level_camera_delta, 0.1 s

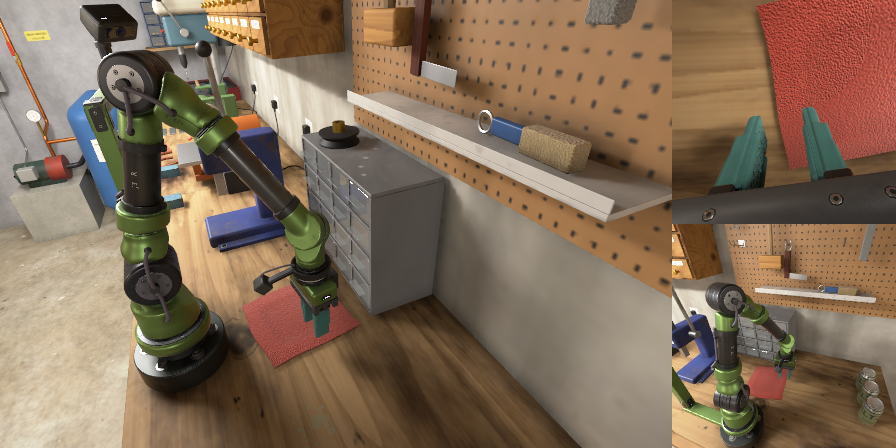R -67 529 499, -2 100 4, -53 -5 85, 35. Camera 595, -3 52 85, 100 5 0

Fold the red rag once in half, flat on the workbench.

R496513502502503501500
